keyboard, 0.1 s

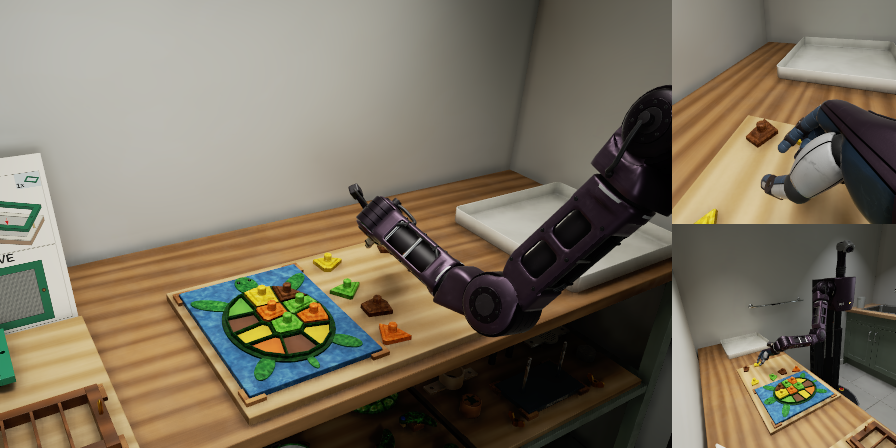R 110 593 1115, -35 75 55, 85 1 52, 16, tips 13 19 104, 13 59 105, 6 36 62, -9 34 55, -18 33 50. Base. Camera 679, 2 45 89, 100 -4 0

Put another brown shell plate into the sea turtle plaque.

> d12 f2 w17 e2
